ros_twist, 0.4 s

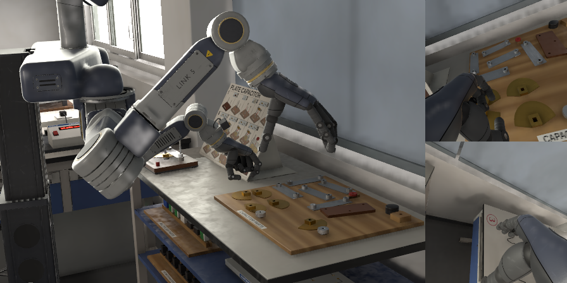R 401 -492 359, 0 0 -100, 97 -26 0, 96, tips 15 -12 123, 21 106 124, 4 106 125, -13 107 122, -28 104 102. L 488 196 81, 9 -29 -95, -95 -32 0, 19, tips 17 -23 107, 17 -71 108, 6 -43 74, -10 -40 66, -21 -39 60. Base. Camera 22 -1565 651, 20 95 -24, 97 -22 -5

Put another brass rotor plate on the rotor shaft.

right_twist: {linear: {x: 0.000, y: -0.001, z: 0.000}, angular: {x: 0.00, y: 0.00, z: 0.00}}
right_gripper: {position: 0.096}
right_thumb: {thumb_x: 0.000, thumb_y: 0.000, thumb_z: 0.000}
right_index: {index_x: 0.000, index_y: 0.000, index_z: 0.000}
right_middle: {middle_x: 0.000, middle_y: 0.000, middle_z: 0.000}
right_ring: {ring_x: 0.000, ring_y: 0.000, ring_z: 0.000}
right_little: {little_x: 0.000, little_y: 0.000, little_z: 0.000}
left_twist: {linear: {x: -0.019, y: -0.120, z: -0.080}, angular: {x: 0.01, y: 0.00, z: -0.34}}
left_gripper: {position: 0.019}
left_thumb: {thumb_x: 0.000, thumb_y: 0.000, thumb_z: 0.000}
left_index: {index_x: 0.000, index_y: 0.000, index_z: 0.000}
left_middle: {middle_x: 0.000, middle_y: 0.000, middle_z: 0.000}
left_ring: {ring_x: 0.000, ring_y: 0.000, ring_z: 0.000}
left_little: {little_x: 0.000, little_y: 0.000, little_z: 0.000}
cmd_vel: {linear: {x: 0.000, y: 0.000}, angular: {z: 0.000}}
